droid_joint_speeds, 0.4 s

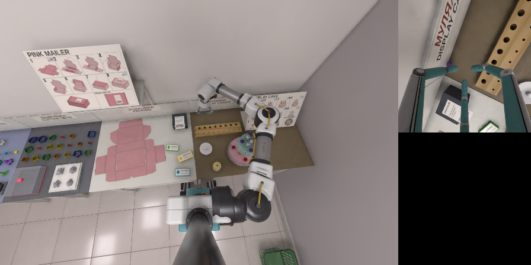R joints 94 24 -101 72 -95 74 52, 669 -59 161, 22 -2 -98, -97 4 -22, 35, tips 0 -24 200, 21 12 200, -21 12 200. Torso joints 409. Base. Camera 50 -8 1111, 42 -1 -91, -3 -100 0

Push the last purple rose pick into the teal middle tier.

[-0.11, -0.16, -0.04, -0.25, -0.06, -0.17, 0.64, 0.80, 0.000, 0.000, 0.000, 0.000, 0.000, 0.000, 0.000, 0.000, 0.000, -0.001, 0.000, 0.000, 0.000]
